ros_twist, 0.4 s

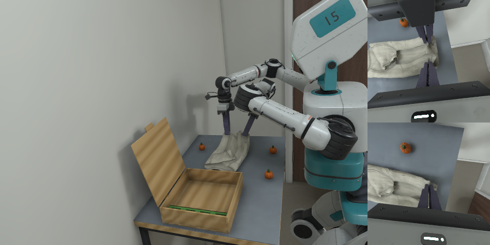R 506 -145 62, 0 0 -100, 2 -100 0, 4. L 411 -140 63, 42 1 -91, 2 -100 0, 3. Base. Camera 120 1075 609, 43 -83 -34, -90 -41 -14

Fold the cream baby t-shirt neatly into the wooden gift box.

right_twist: {linear: {x: -0.001, y: 0.038, z: 0.054}, angular: {x: 0.00, y: 0.01, z: -0.01}}
right_gripper: {position: 0.000}
left_twist: {linear: {x: 0.002, y: 0.039, z: 0.054}, angular: {x: 0.00, y: 0.00, z: -0.02}}
left_gripper: {position: 0.000}
cmd_vel: {linear: {x: 0.000, y: 0.000}, angular: {z: 0.000}}
